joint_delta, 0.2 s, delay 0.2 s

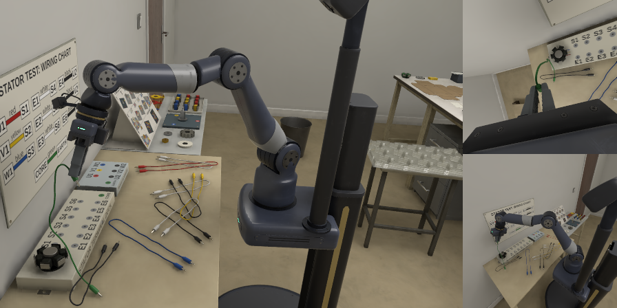R joints -33 42 42 7 74 31, 586 370 333, 25 30 -92, 6 -95 -29, 10. Torso joints 508. Base. Camera 274 1225 794, -4 -91 -42, -100 2 7

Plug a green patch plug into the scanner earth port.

R513356614399411468490 B500500500
